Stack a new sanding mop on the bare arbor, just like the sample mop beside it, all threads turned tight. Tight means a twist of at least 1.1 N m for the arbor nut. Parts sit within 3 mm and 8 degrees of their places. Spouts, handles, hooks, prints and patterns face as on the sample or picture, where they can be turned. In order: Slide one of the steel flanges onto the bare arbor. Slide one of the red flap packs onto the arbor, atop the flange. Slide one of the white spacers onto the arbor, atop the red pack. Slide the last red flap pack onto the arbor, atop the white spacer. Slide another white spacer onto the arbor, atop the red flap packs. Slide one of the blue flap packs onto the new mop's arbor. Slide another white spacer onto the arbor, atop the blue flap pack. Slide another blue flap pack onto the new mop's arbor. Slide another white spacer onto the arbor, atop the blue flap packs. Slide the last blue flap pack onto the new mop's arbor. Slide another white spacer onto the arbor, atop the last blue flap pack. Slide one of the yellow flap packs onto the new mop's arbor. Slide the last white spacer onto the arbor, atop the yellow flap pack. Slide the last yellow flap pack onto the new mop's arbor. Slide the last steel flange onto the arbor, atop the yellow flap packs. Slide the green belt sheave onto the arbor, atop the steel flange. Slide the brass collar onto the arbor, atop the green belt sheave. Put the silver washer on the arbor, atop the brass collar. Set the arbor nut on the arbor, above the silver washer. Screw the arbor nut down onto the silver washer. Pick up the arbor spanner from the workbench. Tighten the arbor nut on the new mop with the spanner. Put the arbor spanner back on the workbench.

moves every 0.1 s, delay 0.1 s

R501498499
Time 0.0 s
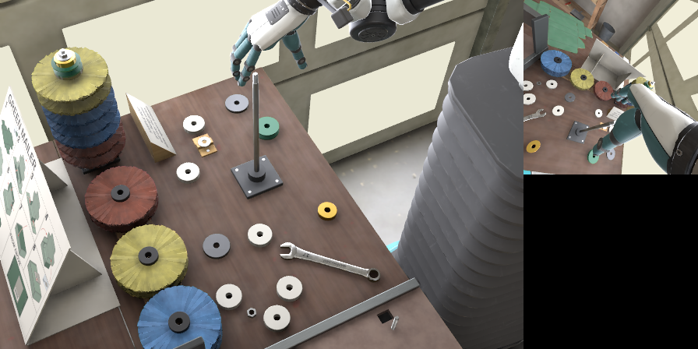C554 R504714468500600500405500468096t515488623i521606624m504606625r487607622l472604602e556725519

hold
R502499498499500500500
R503499496497500499500
R503500493495501499500
R503500491493501498500
R505501488491501497500
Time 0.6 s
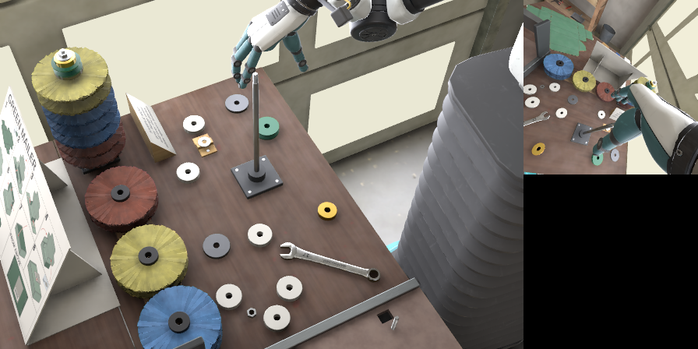C554 R504715466501600495405500469096t515488623i521606624m504606625r487607622l472604602e556725520

R506500486489501496500
R507500484487502495500
R508499483484503494500
R509498482482503492500
R510496480480504490500
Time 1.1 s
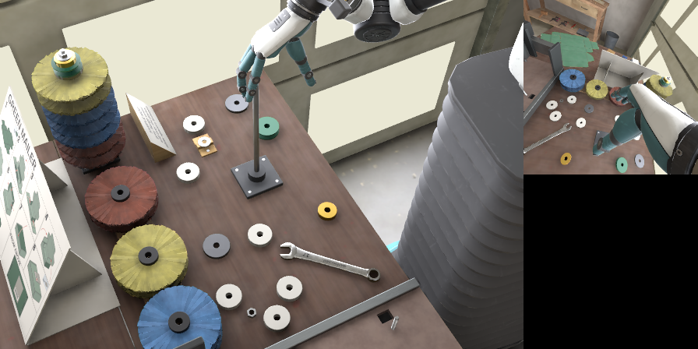C554 R508715458510595471404502472096t515488623i521606624m504606625r487607622l472604602e559726521

R511494479478504488500
R513492479476505485500
R513488481474506482500
R512484482473507479500
R511481484471508476500
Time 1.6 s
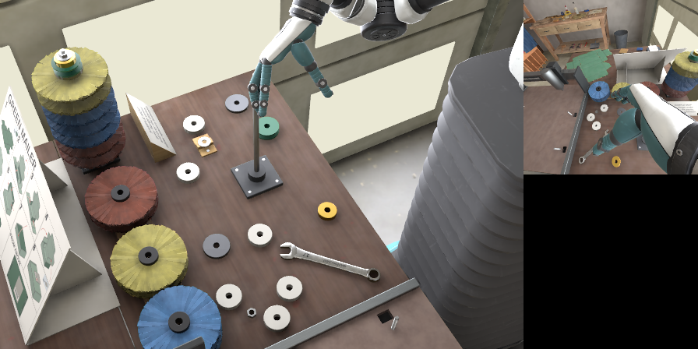C554 R515710445530566431404519478096t515488623i521606624m504606625r487607622l472604602e563729525

R510478487470509473500
R507475492470509470500
R502472497469510467500
R497471502469510463500
R491470508468510460500
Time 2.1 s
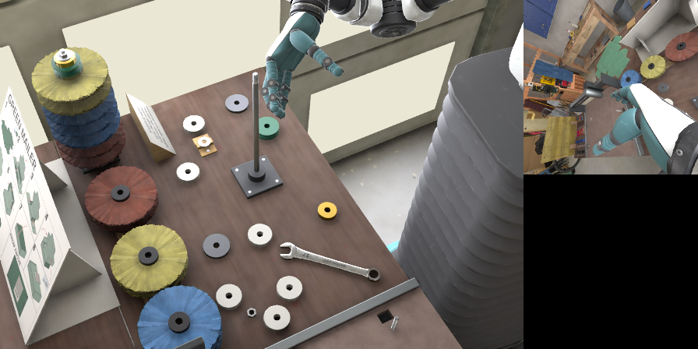C554 R517694441534500406422557472096t515488623i521606624m504606625r487607622l472604602e569731529

R485471514467509457500
R479474521466509454500
R473480527466509453500
R467486533466508451500
R462494538466507450500
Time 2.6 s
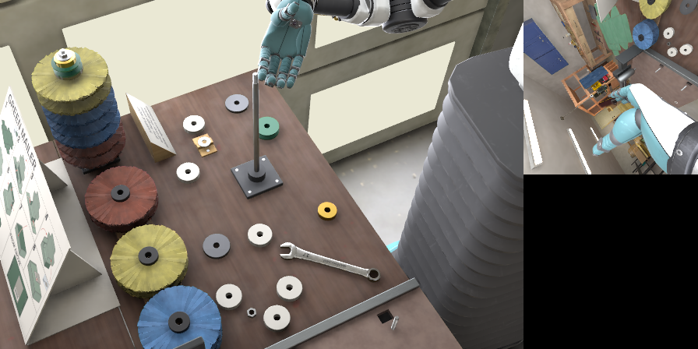C554 R502680455488435425474575439096t515488623i521606624m504606625r487607622l472604602e576733535

R459503543464507449500
R458512546463507449500
R458522549463507449500
R460532550462506450500
R463541551461507451500
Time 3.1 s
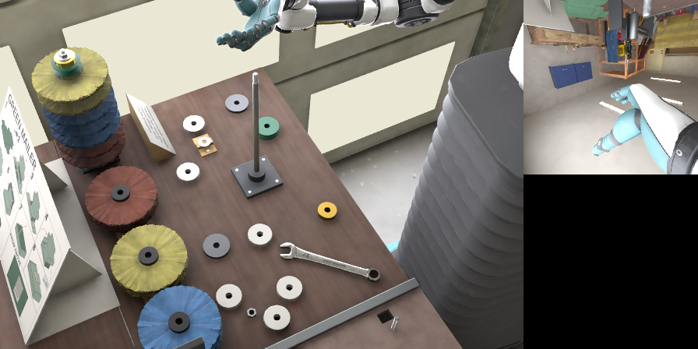C554 R477689482420446475515523404096t515488623i521606624m504606625r487607622l472604602e583733540

R469548550461508452500
R474554549461509454500
R481559547461510456500
R487563545461511458500
R494563540462512461500
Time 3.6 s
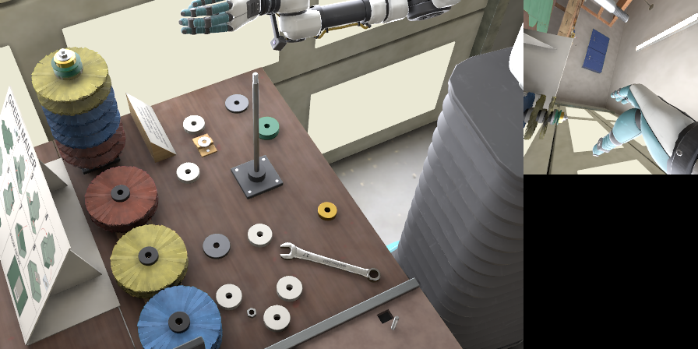C554 R465718506401511503493456411096t515488623i521606624m504606625r487607622l472604602e589733544

R500563537463513463500
R505561534464515465500
R509559530467515467500
R513556528469516469500
R517552524471516472500
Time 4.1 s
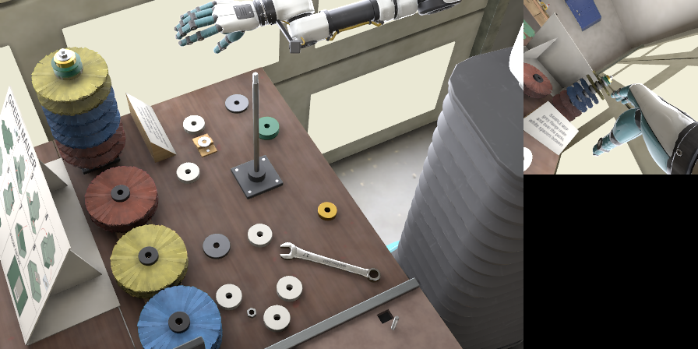C554 R468756526432573495433435464096t515488623i521606624m504606625r487607622l472604602e595732548

R520549522473517474500
R521543518475516477500
R521538516478516479500
R521533513481515481500
R520530512483513482500
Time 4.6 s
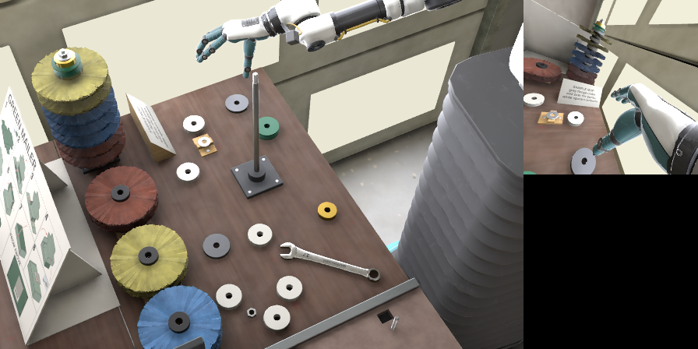C554 R480780536462589474408463511096t515488623i521606624m504606625r487607622l472604602e599731551

R518524509486512485500
R516519507488510487500
R515516505490509490500
R511512504493507492500
R508508502495505494500
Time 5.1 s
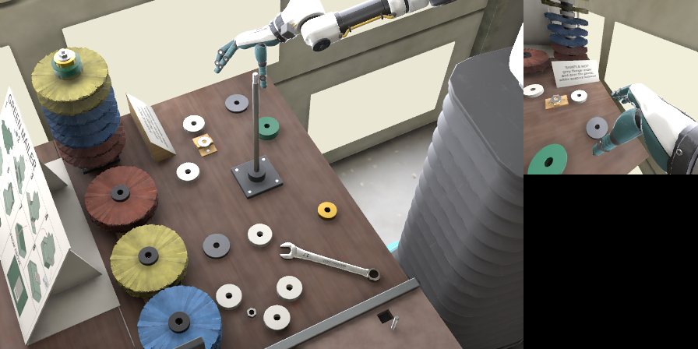C554 R488790539475588460406489533096t515488623i521606624m504606625r487607622l472604602e601730552

R505504501497503497500
hold
hold
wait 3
R500497498
hold
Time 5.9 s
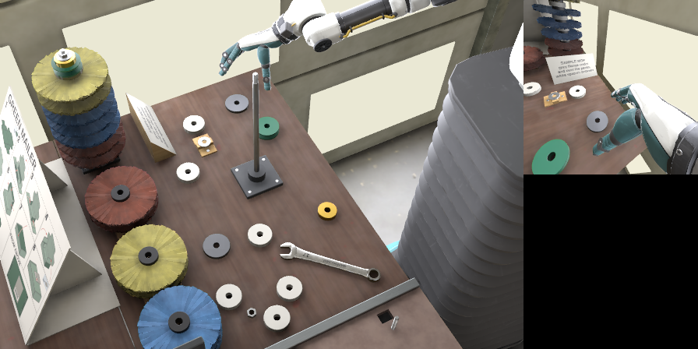C554 R489792540476588459407492536096t515488623i521606624m504606625r487607622l472604602e601730552

R501497498
hold
hold
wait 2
Ri499500500m500490500r500497501
Ri497500500m500466493r500476499l501488505
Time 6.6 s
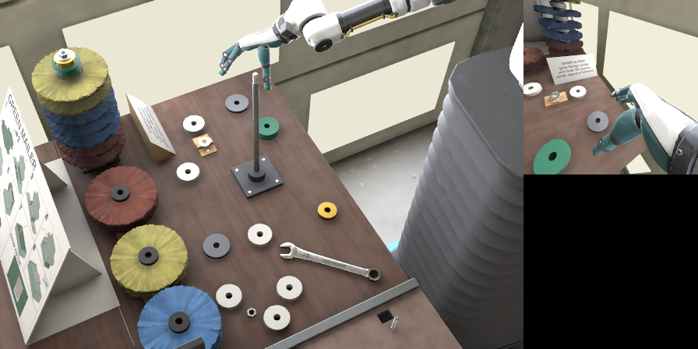C554 R489791539476588459407492536096t515488623i521606624m504605625r487606622l472604602e602730553

Ri495500500m501445471r501442481l504457504
Ri495500500m502450457r502439455l507437481
Rm502471461r503460449l506448456
Rm501491478l503476456
Rm501498492l500498474
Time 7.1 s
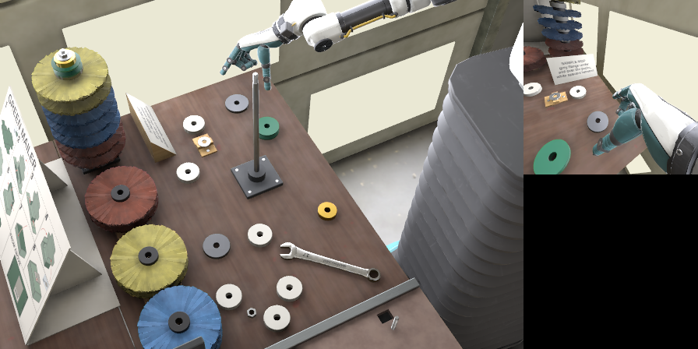C554 R489791539476588459407492536072t515488623i515605624m506544580r490540572l479537569e602730553

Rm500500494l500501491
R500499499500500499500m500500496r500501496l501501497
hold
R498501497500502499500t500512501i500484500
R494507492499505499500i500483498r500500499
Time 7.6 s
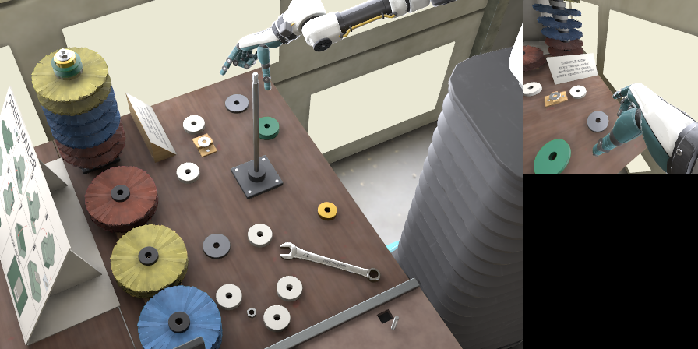C554 R489792539477588459407493537068t515490624i515602624m506544575r490541566l479539560e601730552

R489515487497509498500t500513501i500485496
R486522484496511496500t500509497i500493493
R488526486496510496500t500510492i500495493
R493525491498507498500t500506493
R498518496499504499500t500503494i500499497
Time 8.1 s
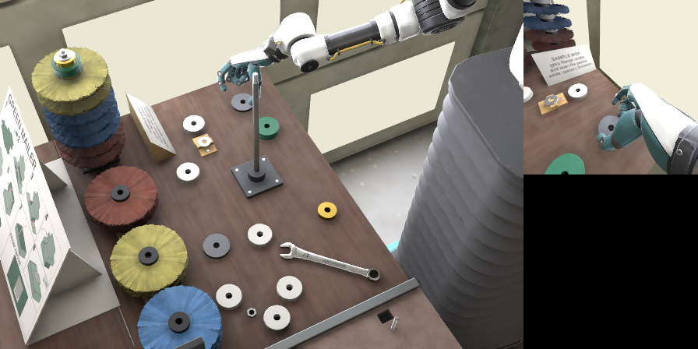C554 R484802533475587457413500550041t515508620i515584617m506544575r490540566l479539560e596738539

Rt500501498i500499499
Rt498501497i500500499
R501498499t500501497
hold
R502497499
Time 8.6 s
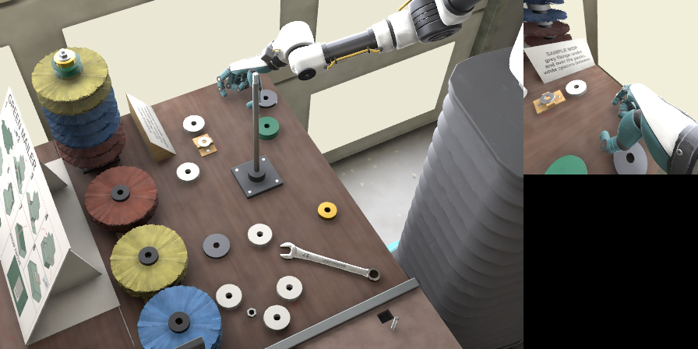C554 R484805533475587457415501552038t515510614i515583614m506544575r490540566l479539560e594740535

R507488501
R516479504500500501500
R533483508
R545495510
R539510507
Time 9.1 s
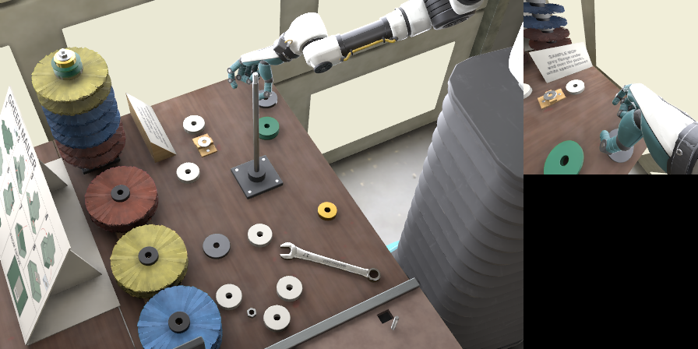C554 R495800536474587458415500552038t515510614i515583614m506544575r490540566l479539560e607736546

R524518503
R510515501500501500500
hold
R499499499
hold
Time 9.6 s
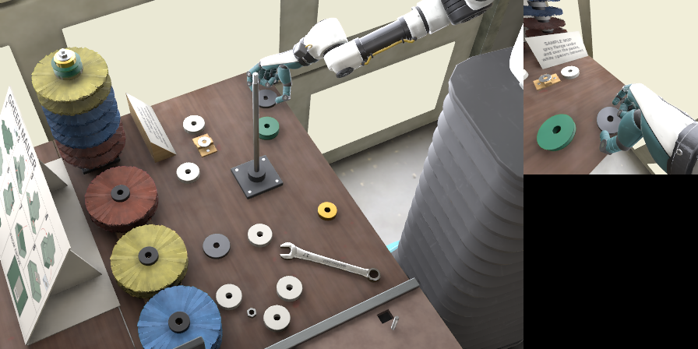C554 R501806537473587458415500553038t515510614i515583614m506544575r490540566l479539560e611736546

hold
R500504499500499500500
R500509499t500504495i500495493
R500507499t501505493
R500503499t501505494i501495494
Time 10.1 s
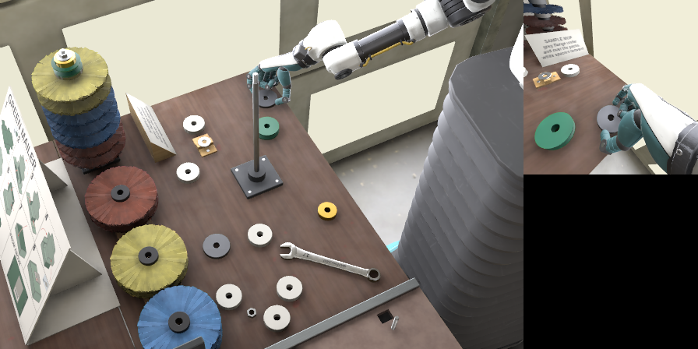C554 R501808537474587457415500552033t516513610i515579609m506544575r490540566l479539560e610737544

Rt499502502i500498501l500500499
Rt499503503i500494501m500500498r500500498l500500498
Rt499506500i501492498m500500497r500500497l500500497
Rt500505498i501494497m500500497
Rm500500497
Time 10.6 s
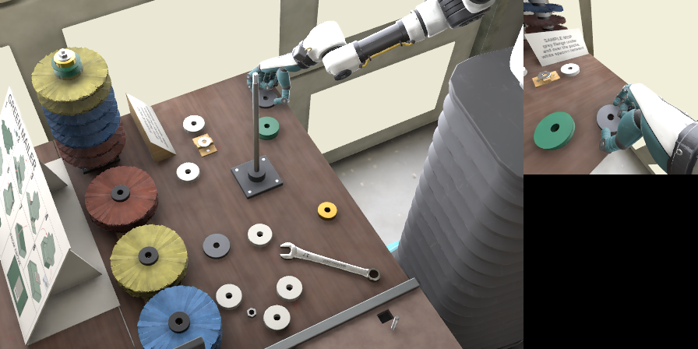C554 R501808537474587457415500552033t516514610i516579609m506544572r490540564l479539557e610737544

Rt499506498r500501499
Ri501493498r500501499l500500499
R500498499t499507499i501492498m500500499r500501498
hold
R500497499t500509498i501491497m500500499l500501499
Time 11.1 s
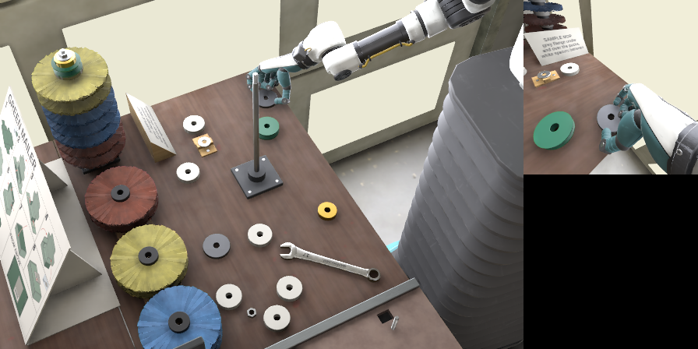C554 R501809537474587457415500552033t516514609i516579608m506544570r490541562l479539556e610737544

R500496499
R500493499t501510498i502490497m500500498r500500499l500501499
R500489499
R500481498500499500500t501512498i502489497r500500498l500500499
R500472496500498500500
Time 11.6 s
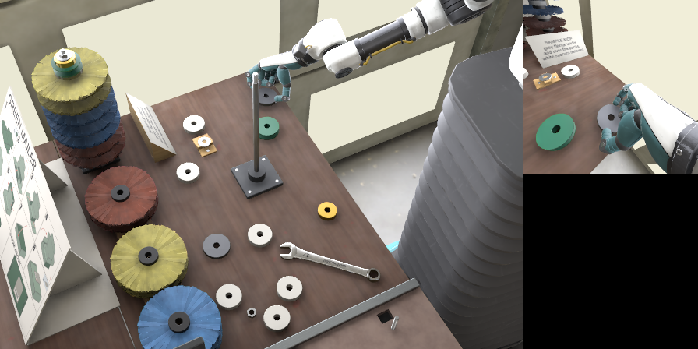C554 R501805537474587457414500552032t515514609i516579608m506544568r490541560l478541555e611735547

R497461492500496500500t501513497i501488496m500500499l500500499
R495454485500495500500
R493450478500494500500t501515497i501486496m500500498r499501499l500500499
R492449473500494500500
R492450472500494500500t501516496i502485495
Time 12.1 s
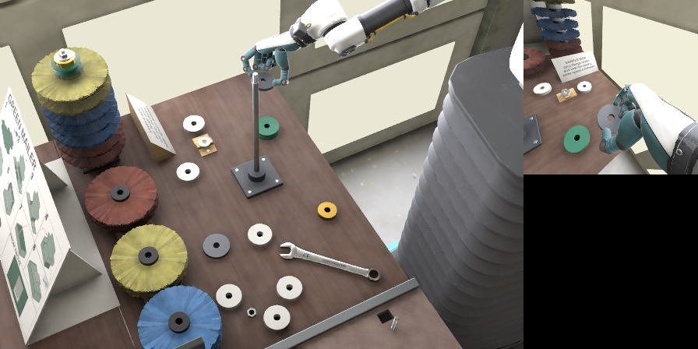C554 R499782529478587455410500545032t515514609i516579608m506544566r490542559l478540554e609725558

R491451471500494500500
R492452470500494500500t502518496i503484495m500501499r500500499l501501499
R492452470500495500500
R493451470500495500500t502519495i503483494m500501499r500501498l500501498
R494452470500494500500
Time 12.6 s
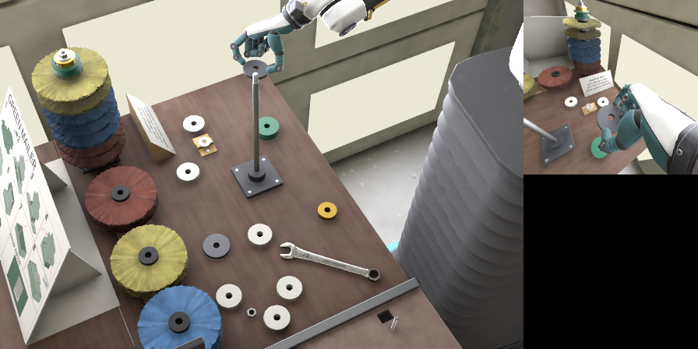C554 R495758514482587454407500536033t515514609i517579608m506545565r490542558l478541552e600717564

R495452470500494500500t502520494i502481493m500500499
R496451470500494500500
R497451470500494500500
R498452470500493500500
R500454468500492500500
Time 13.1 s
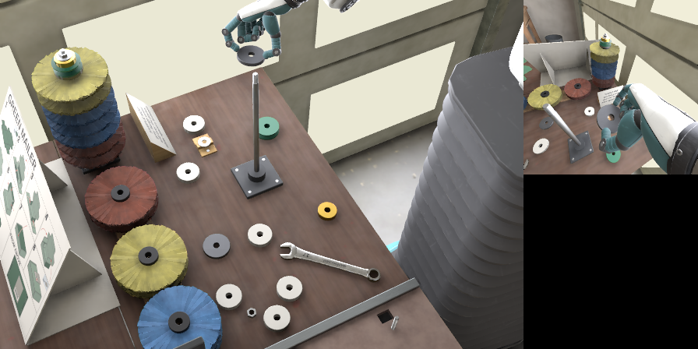C554 R494733500487587452403500525033t516514610i516579608m506545564r490543557l478542551e588718560

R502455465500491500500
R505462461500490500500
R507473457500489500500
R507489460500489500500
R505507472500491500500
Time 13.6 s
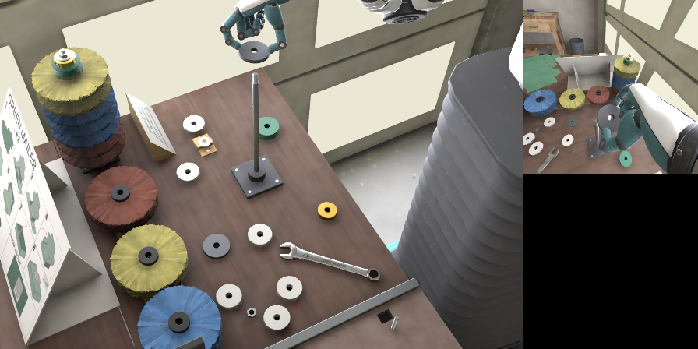C554 R496718482495586450400499509033t516514610i516579608m506545564r490543557l478542551e575730538

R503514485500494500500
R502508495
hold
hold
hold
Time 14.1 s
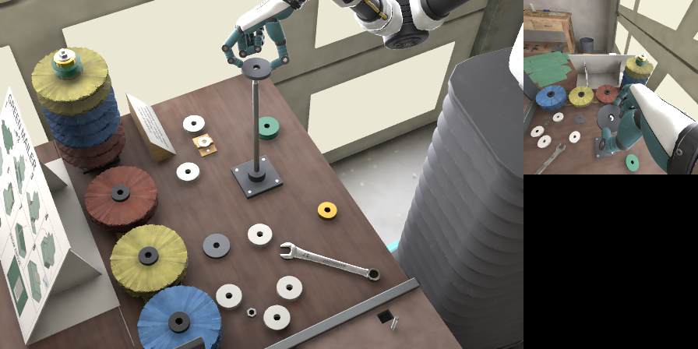C554 R497722477498587450400499502033t516514610i516579608m506545564r490543557l478542551e575737526

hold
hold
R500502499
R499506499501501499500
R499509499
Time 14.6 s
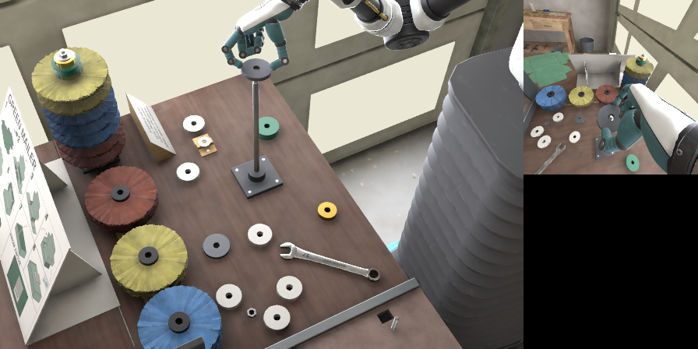C554 R497724477499587450400500502033t516514610i516579608m506545564r490543557l478542551e576737525

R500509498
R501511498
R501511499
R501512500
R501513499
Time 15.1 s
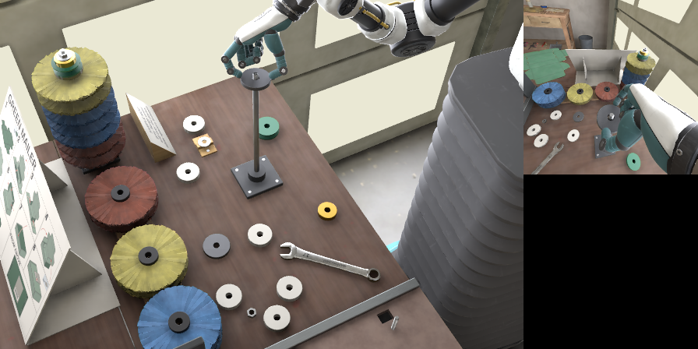C554 R496729476499587451400501503033t516514610i516579608m506545564r490543557l478542551e578739523

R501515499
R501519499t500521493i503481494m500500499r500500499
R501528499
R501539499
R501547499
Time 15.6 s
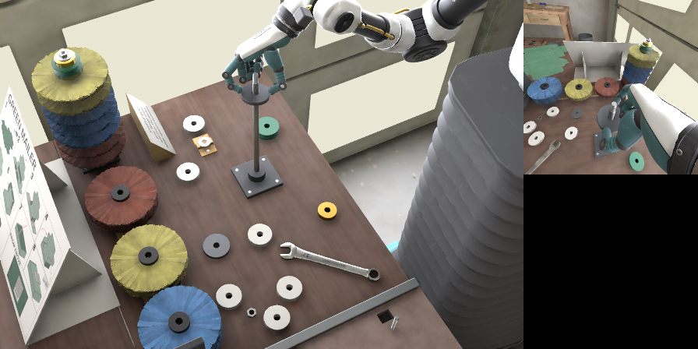C554 R496744476499587451400501503032t516515609i516580609m506545563r490543556l478542551e587744522

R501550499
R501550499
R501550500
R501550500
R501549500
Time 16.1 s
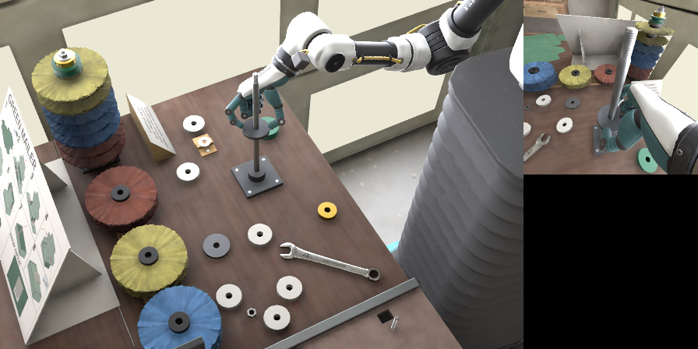C554 R497771477499587450400501503032t516515609i516580609m506545563r490543556l478542551e598748517

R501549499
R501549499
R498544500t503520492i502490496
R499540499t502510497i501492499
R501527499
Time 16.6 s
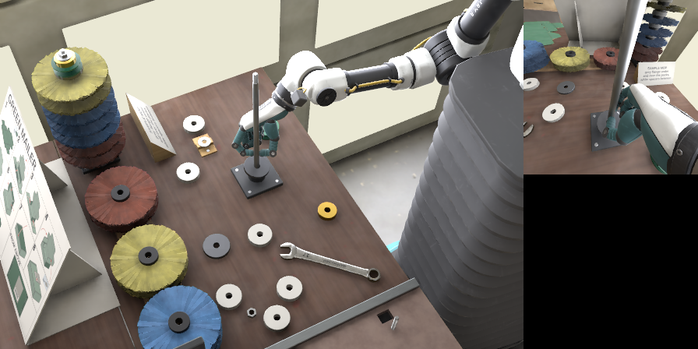C554 R497795477499587450400500503003t517535602i519560602m506545563r490543556l478542551e601749512

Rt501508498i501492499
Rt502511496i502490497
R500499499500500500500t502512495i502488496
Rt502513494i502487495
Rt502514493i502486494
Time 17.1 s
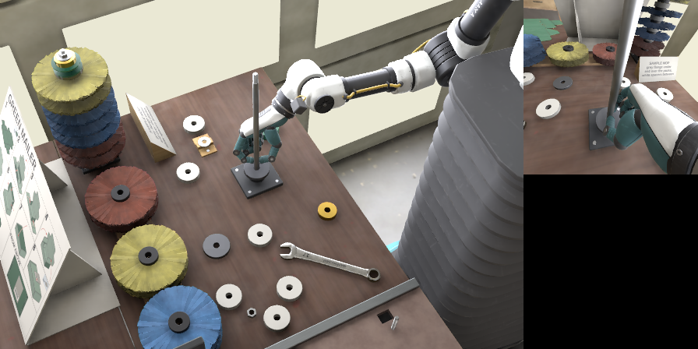C554 R496797477498587450400499503001t517536605i519558606m506545563r490543556l478542551e601750512

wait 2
Rt502513493i503488493
Rt501506497i501494497
Rt500499500i500501500
Rt500497500i500503500
Rt500495500i499505500
Rt500493502i499506501m500499504r500499502l500499501
Rt500495501i499505501m500498507r500498506l500500503
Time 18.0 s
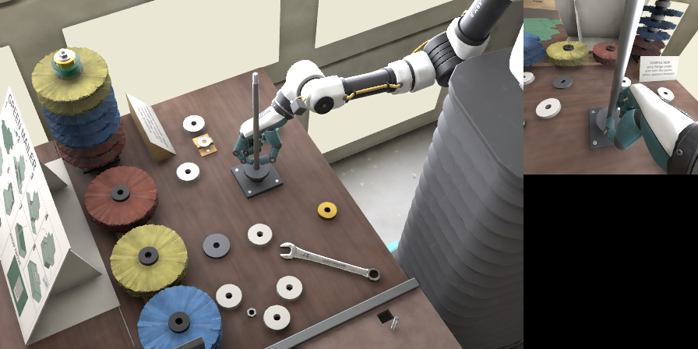C554 R496798477498587450400500503006t517532605i518561606m506545563r490543556l478542551e601750512

Rm500498508r500499505l500499504
Rt500497500i499503501m500500506r500499503l501499503
R501493506t499490502i498510501m500501505r500500502l501498505
R501486516t499493502i499504501r500500502
R497481523499502500500t498491501i499509500r500500502l501499504
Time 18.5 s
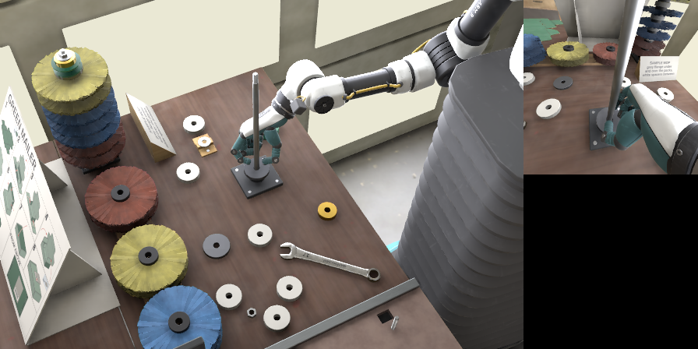C554 R496796479498587450400500503019t517523607i517570608m506543573r490541562l478539557e601749516

R491479524498504501500t499496499r500500502
R479478519496507503500r500500502
R464477512494510505500t501499499r500500502
R455473504492511506500
R455469498490511507500r500499501
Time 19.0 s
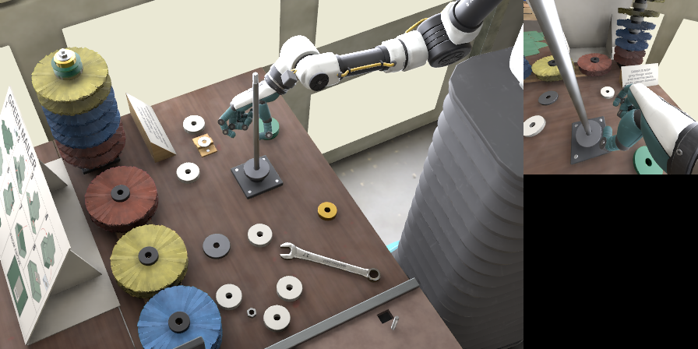C554 R485786488488583445401496515028t516517607i516577608m506544574r490541565l479539560e593745522

R459465497489509508500
R463462498489508509500
R468464500491508508500
R475472501493506506500
R484482500495504504500
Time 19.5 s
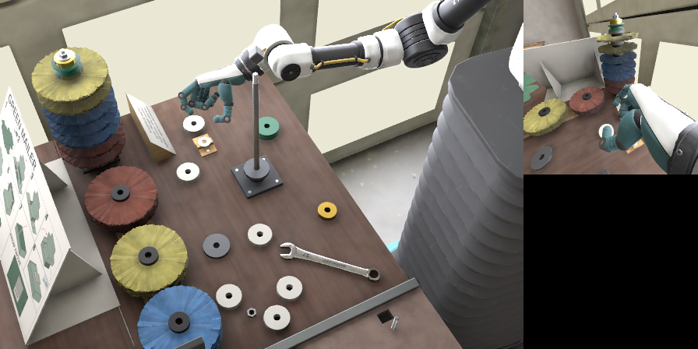C554 R464768487469569435406487531028t517517607i516577608m506544574r490540566l479539560e582743519

R495492500
hold
hold
hold
hold
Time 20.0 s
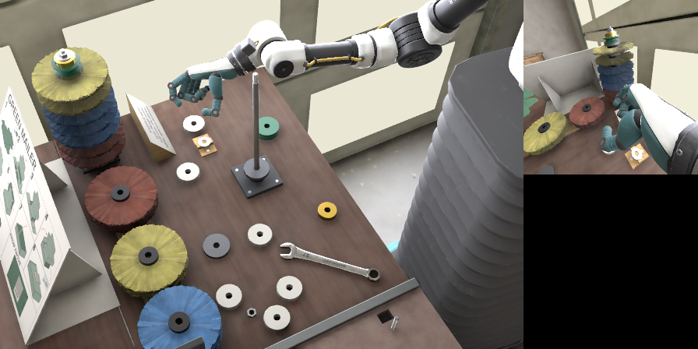C554 R461765488466566433407486533028t517517607i516577608m506544574r490540566l479539560e581742519

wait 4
B499497503
B498492509
B496487515
R501499502 B495482519
B493477524
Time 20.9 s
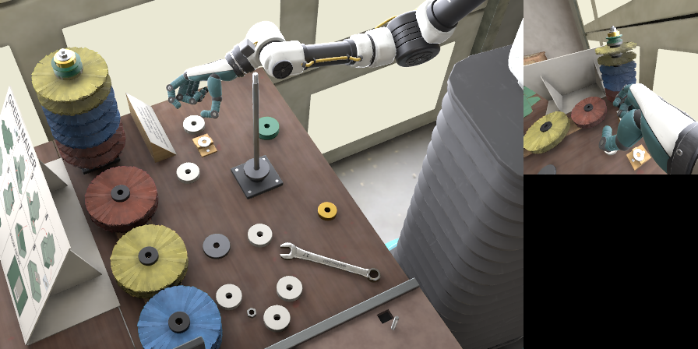C554 R460765486468566432406486531028t517517607i516577608m506544574r490540566l479539560e579742522

B492473529
B491470534
B491466537
B490462541
B489460543
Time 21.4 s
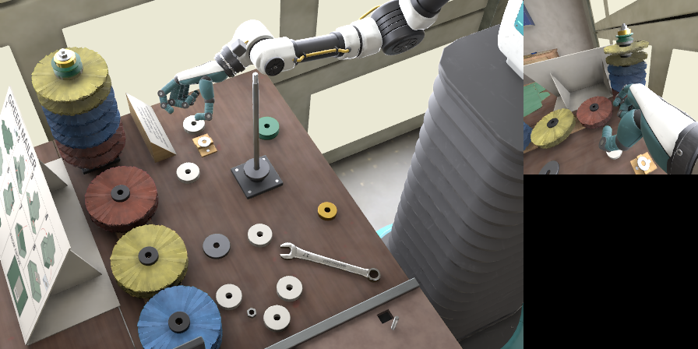C554 R457765482476566429403486519028t517517607i516577608m506544574r490540566l479539560e569742533

B489458546
B488456548
B488455549
B488454550
B488454550
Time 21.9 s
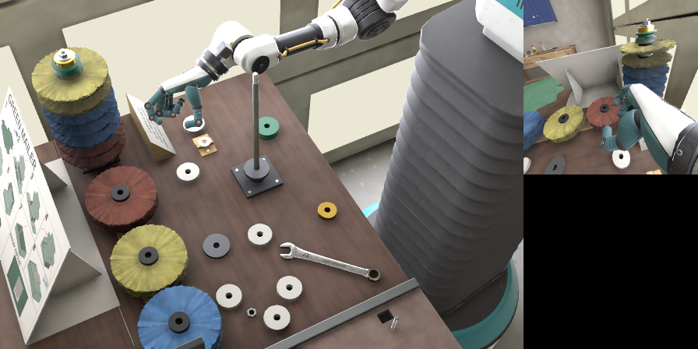C554 R452765475489566426401486501028t517517607i516577608m506544574r490540566l479539560e554742545

B488455550
B488456549
B489457547
B489459544
B490463541
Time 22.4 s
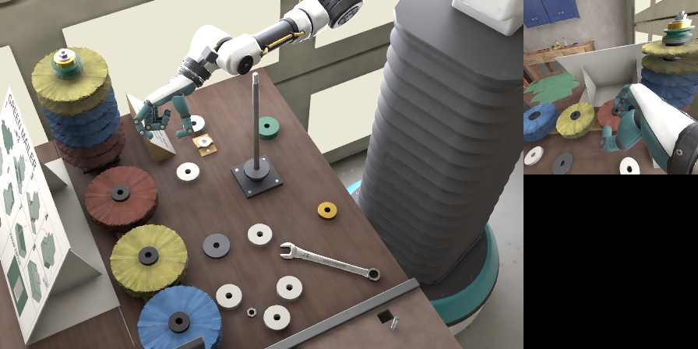C554 R449765467503566425402486483028t517517607i516577608m506544574r490540566l479539560e536742553

B490465538
B491469534
B492472530
B494477526
B495481521
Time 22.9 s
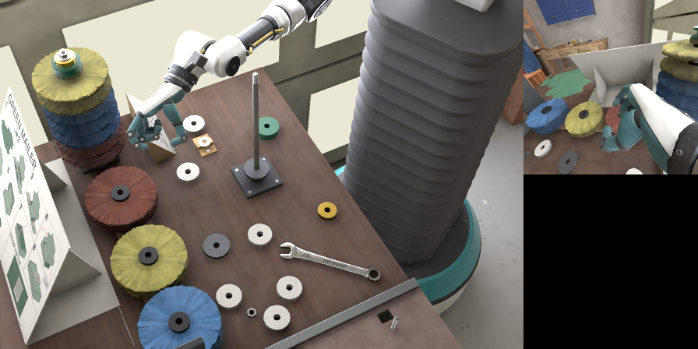C554 R447765462512566426405486472028t517517607i516577608m506544574r490540566l479539560e526742557

B496487515
B497491510
hold
hold
hold
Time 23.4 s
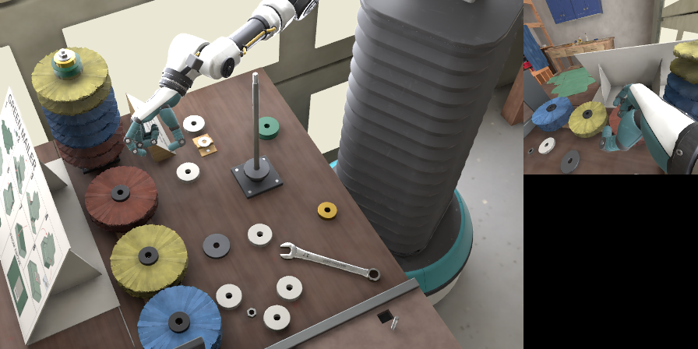C554 R447765459516566427407486467028t517517607i516577608m506544574r490540566l479539560e520742559

hold
hold
hold
R501502500e499504501
R502510500e499512501
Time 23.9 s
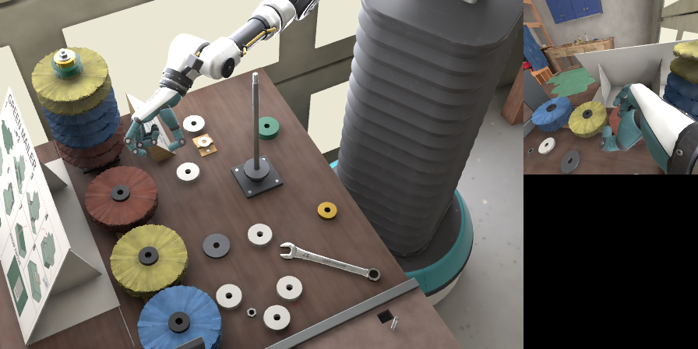C554 R447765459516566427407486467028t517517607i516577608m506544574r490540566l479539560e520742559

R502519500e499520501
R502522500e498523501
R501518500e498522501
R501509500e497515501
hold
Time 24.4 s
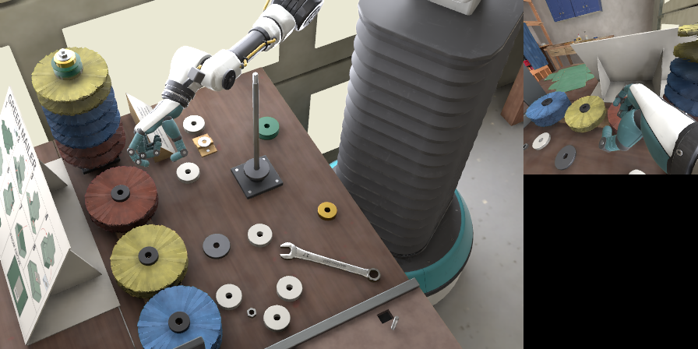C554 R447776459516566427407486467028t517517607i516577608m506544574r490540566l479539560e520753559

R501496500
hold
hold
hold
R494503496503504500500
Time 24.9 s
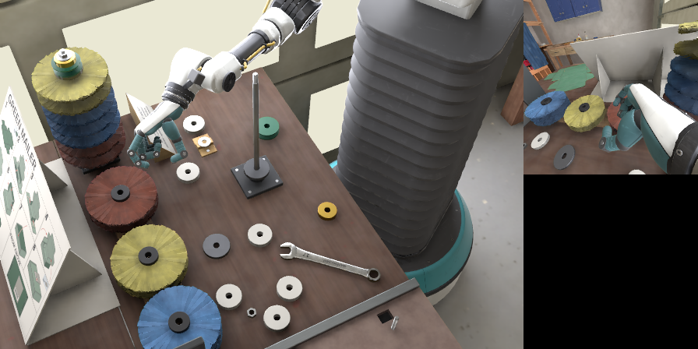C554 R447775459516566427407486467028t517517607i516577608m506544574r490540566l479539560e520753559

R486507493506508499500
R480510489508512499500
R476513488509514499500
R474514487510515498500
R475513488511516497500
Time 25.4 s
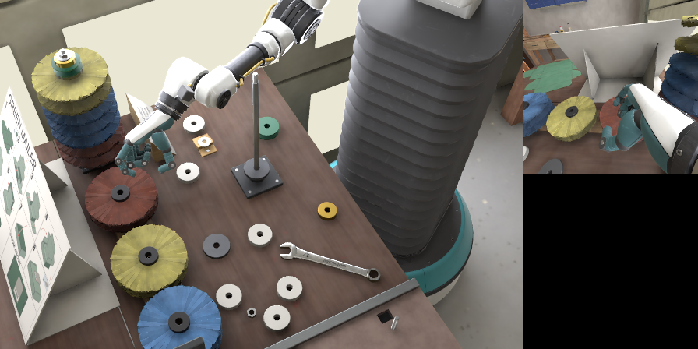C554 R437781455505574433402491482028t517517607i516577608m506544574r490540566l479539560e519750543

R477512491511516496500
R480512495510516496500
R484511502508516497500
R487511507507516498500
R491511510505514499500
